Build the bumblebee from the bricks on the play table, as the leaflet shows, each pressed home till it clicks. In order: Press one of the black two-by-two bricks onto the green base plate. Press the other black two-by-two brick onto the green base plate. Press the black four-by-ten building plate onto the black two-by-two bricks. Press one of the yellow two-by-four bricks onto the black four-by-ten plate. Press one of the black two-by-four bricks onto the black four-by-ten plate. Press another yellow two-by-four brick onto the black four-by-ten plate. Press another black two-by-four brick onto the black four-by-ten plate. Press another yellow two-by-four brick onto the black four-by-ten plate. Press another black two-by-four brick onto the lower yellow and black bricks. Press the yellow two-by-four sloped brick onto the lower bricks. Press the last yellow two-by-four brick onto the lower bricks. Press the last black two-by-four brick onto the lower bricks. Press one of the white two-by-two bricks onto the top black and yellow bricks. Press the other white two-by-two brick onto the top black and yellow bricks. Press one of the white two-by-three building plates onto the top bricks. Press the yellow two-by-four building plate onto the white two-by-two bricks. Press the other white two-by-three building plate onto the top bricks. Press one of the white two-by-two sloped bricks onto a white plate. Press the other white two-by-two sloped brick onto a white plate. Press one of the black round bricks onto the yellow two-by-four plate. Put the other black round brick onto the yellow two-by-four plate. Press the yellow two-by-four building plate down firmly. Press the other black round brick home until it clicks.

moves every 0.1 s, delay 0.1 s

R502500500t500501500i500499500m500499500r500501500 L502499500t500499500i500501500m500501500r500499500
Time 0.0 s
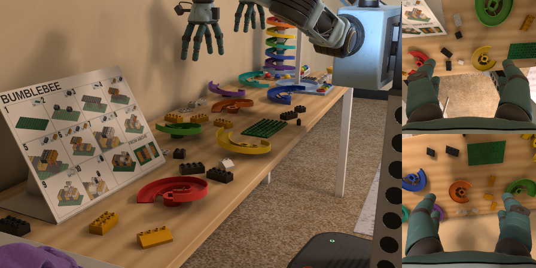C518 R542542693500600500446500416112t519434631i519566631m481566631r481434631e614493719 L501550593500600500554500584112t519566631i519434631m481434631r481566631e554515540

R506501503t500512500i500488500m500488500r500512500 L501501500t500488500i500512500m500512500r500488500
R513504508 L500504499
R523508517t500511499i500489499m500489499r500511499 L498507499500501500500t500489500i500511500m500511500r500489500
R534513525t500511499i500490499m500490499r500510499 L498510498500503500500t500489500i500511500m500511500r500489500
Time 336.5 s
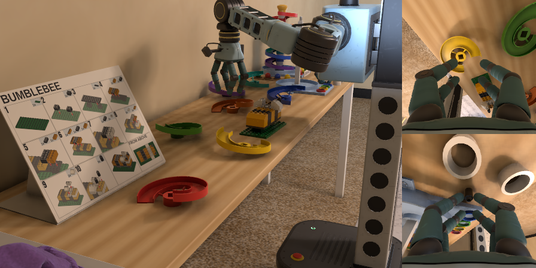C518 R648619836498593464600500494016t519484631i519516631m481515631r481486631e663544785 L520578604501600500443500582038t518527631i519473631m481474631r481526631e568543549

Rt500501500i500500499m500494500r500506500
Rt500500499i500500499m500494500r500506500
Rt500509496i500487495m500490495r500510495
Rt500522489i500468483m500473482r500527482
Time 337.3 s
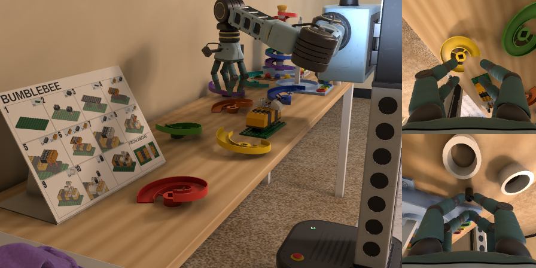C518 R648619836498593464600500494008t519489630i519513631m481505630r481495630e663544785 L520578604501600500443500582038t518527631i519473631m481474631r481526631e568543549

Rt500527484i500458469m500465470r500535470
Rt500522489i500465478m500471479r500529479
Rt500516493i500472485m500479486r500522486
Rt500515494i500474487m500480488r500520488
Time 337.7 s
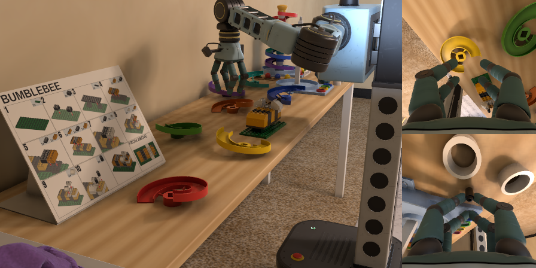C518 R648619836498593464600500494008t519489630i519513631m481505630r481495630e663544785 L520578604501600500443500582038t518527631i519473631m481474631r481526631e568543549

R500492499
R500485497
R498477490
R497475480
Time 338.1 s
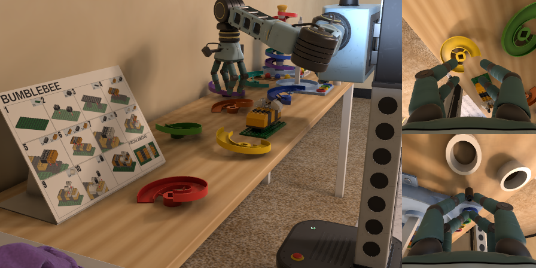C518 R647616836498593464600500495009t519488631i519513631m481505630r481495630e665543785 L520578604501600500443500582038t518527631i519473631m481474631r481526631e568543549

R494476466t500518491i500471484m500477485r500522485e540492479 Le501500500
R491480453t500521489i500467480m500473481r500527481e545494473
R488484441499500501500t499524487i500463476m500469477r500531477
R486487433t499527485i500459471m500466473r500534473
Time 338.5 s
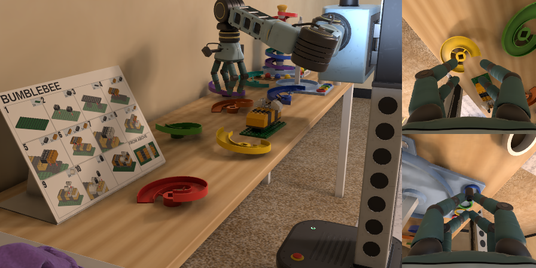C518 R645608824499594465600500495009t519489630i519513631m481505630r481495630e678540778 L520578604501600500443500582038t518527631i519473631m481474631r481526631e568542549

R484488430t500529482i500456466m500463468r500537468
R481489429t500532479i500454461m500460463r500540463e529494469
R477490431498499501500e521496475
R473491433498497500500e516499481
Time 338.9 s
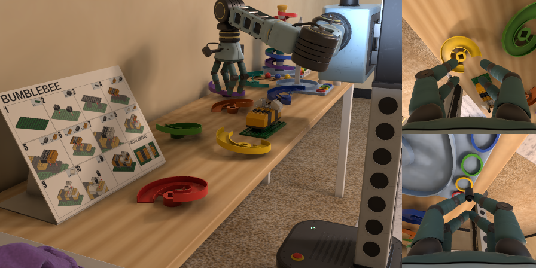C518 R639604799498594465600500495007t518489630i519513631m481505630r481496630e691537766 L520578604501600500443500582038t518527631i519473631m481474631r481526631e568542549

R468491435498491500500e506500493 Le500501500
R464490437498484500500e496501505
R460491439498475500500e485503519
R457491440498468500500
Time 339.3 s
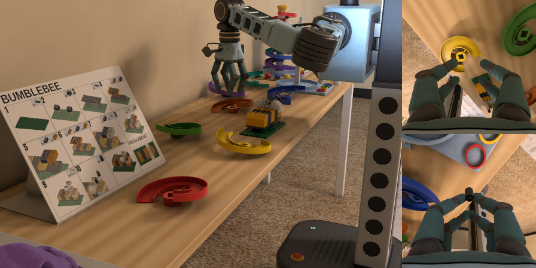C518 R628600776503593465600499508007t518489630i519513631m481505630r481496630e695537762 L520578604500600500443500582038t518527631i519473631m481474631r481526631e568542549

R454491442498463500500
R452491444498460500500
R451491445498459500500
R451491445499459500500
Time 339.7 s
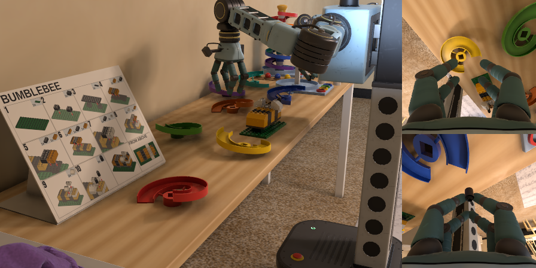C518 R612597756520593469586499551007t518489630i519513631m481505630r481496630e681539776 L520578604500600500443500582038t518527631i519473631m481474631r481526631e568543549

R451491444499459500500e397510535
R452491443499459501500e391506520
R453490442499459500500e387503504
R455490441499459500500e388502487
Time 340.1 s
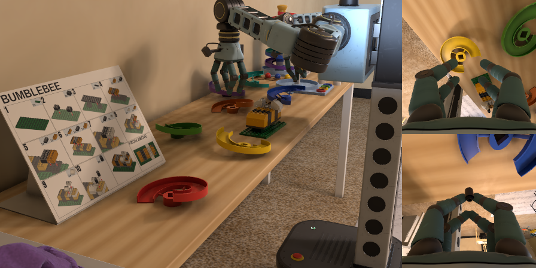C518 R597594739532593481555498583007t518489630i519513631m481505630r481496630e645543789 L520578604501600500443500582038t518527631i519473631m481474631r481526631e568543549

R457490439499459500500e393499472
R459491438499459500500e401491459
R461491436499459500500e411478446
R464491435499459500500e423469437
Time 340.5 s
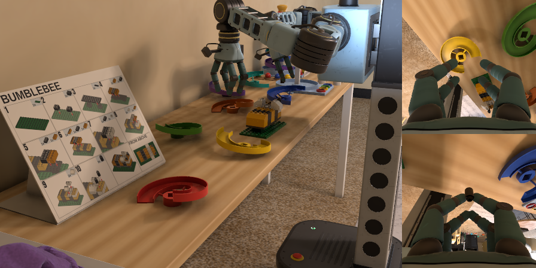C518 R580590716538593501502498600007t518489630i519513631m481505630r481496630e607542781 L520578604501600500443500582038t518527631i519473631m481474631r481526631e568543549

R466491435499462501500t501531480i499454460e437465431
R468492437499467501500e450474430
R471494441499475501500e462479431
R475498447499483501500e473485438
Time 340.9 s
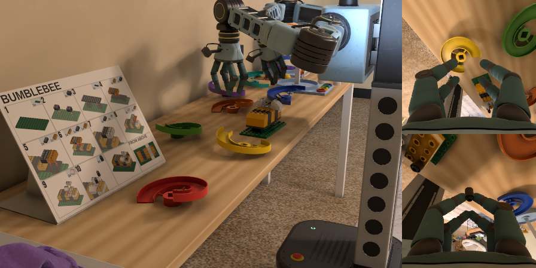C518 R568587693534592518458498591007t519489630i519513631m481505630r481496630e582531757 L520578604501600500443500582038t518527631i519473631m481474631r481526631e568543548

R481505458499490501500e482493451
R486511469499494501500
R492514481
R496514490
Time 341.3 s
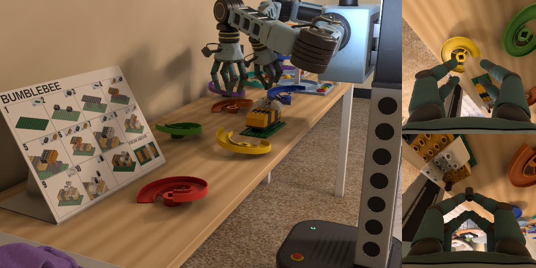C518 R561589679531592522447498585007t519489630i519513631m481505630r481496630e575528738 L520578604501600500443500582038t518527631i519473631m481474631r481526631e568543549

R499510496t499529482i499456463m500463466r500538466
Rt499524487i499461472m500468475r500532475
Rt500519492i499468480m500475483r500525483
Rt500515494i499473485m500480488r500520488
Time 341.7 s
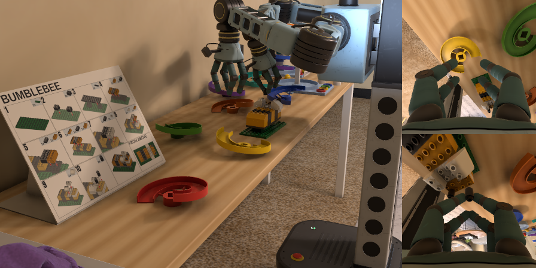C518 R560592677531593521446498584008t518489630i519513631m481505630r481495630e574530735 L520578604501600500443500582038t518527631i519473631m481474631r481526631e568543549

Ri499473485
Ri499473485
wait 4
R502500501i499473485
R502500502i499473485
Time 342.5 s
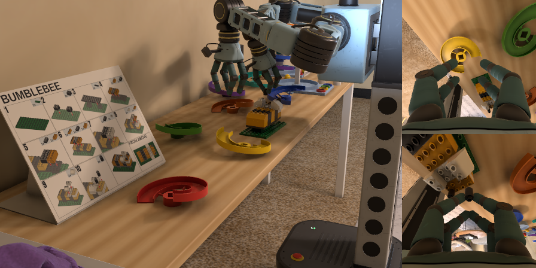C518 R560592677531593521446498584009t518488631i519513631m481505630r481495630e574530735 L520578604501600500443500582038t518527631i519473631m481474631r481526631e568543549

Ri499473485
Ri499473485
Ri499473485
Ri499473485
Ri499473485
R501502500i499473485
R501505500i498473485
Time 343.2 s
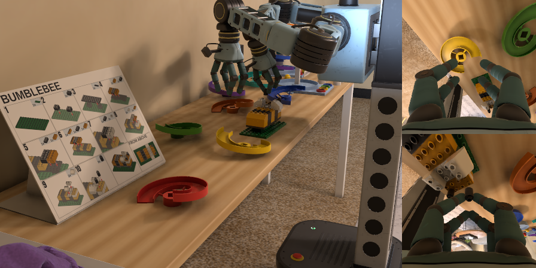C518 R560593678531593521446498584009t518488631i519513631m481505630r481495630e574530735 L520578604501600500443500582038t518527631i519473631m481474631r481526631e568543549

R501510501i498473485
R501512501i498473485
R501512501i498473485
R501510500i498473485
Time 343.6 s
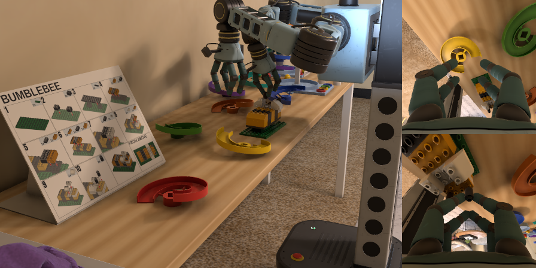C518 R560596678531593521446498584009t518488631i519513631m481505630r481495630e574532735 L520578604501600500443500582038t518527631i519473631m481474631r481526631e568543549

R501509500i498473485
R501507500i498473485
Ri498473485
R502503501t501519491i498469481m500475484r500525483
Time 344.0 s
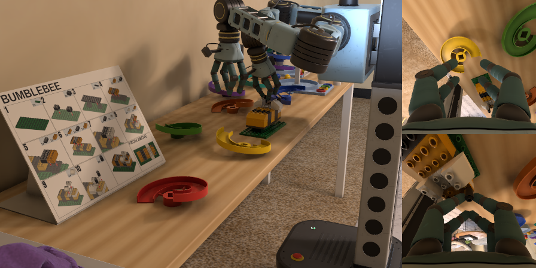C518 R560599678531593521447498584009t518488631i519513631m481505630r481495630e573533735 L520578604501600500443500582038t518527631i519473631m481474631r481526631e568543549

Rt501522489i498465477m500471480r500529480
R502503500t500525486i498461472m500468475r500533475
Rt500528484i499458468m500464471r500536470
Rt500531480i499454460m500460463r500540463
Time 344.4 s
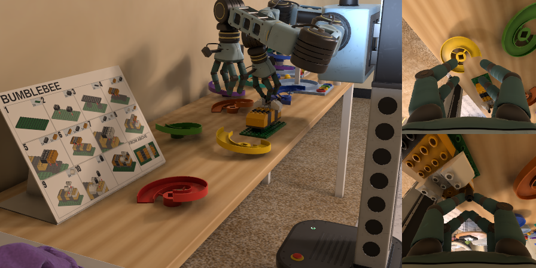C518 R560599678530593521447498585008t519489630i519513631m481505630r481495630e573533735 L520578604501600500443500582038t518527631i519473631m481474631r481526631e568543549

R502500500i499454460
R502498500i499454459m500461463
R502498501i499454460
Rt500529482i499456463m500463467r500538466
